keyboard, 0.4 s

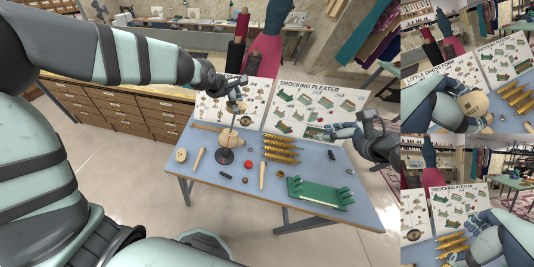R 364 296 266, -35 70 62, 87 0 50, 53, tips 13 6 104, 17 72 105, 3 72 105, -11 72 102. L 132 283 376, 53 84 -13, -29 3 -96, 42, tips 13 -10 105, 18 -65 106, 3 -65 105, -11 -64 102. Base. Head 15 49. Camera 615, 0 75 66, 100 0 0

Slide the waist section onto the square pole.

L> f5 x15
